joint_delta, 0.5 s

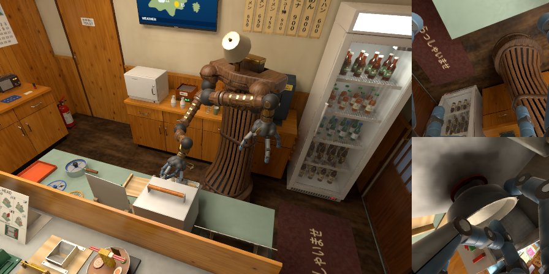R joints 6 45 -55 93 6 -86 48, 832 101 199, 70 9 -71, 71 5 70, 0, tips 0 31 145, 60 -1 181, 0 32 179, -59 -1 181. L joints -21 109 66 110 -117 -104 44, 485 521 542, -1 0 -100, 77 -64 0, 195, tips 0 110 179, 110 0 179, 0 -110 179, -110 0 179. Torso joints 369. Base. Camera 1414 937 1319, -60 -53 -60, -68 73 3

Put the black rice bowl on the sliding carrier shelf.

R501495497496494504498500t500500500i487501498m500500500r513501498 B500500500
